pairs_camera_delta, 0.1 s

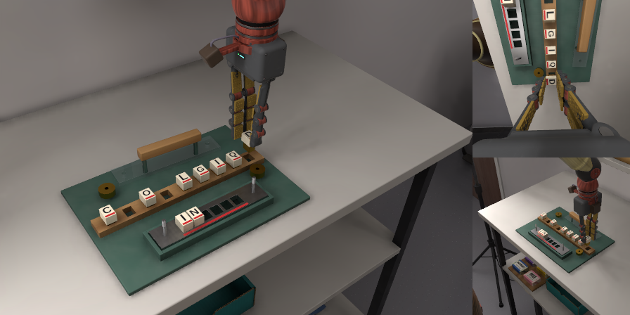R 23 -47 864, -4 77 64, -59 -53 61, 23. Camera 597, 3 -77 -64

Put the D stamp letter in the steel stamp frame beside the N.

position x=-10 y=-3 z=-34 rotation rx=-0.2 ry=+0.1 rz=-0.1 grip=-4
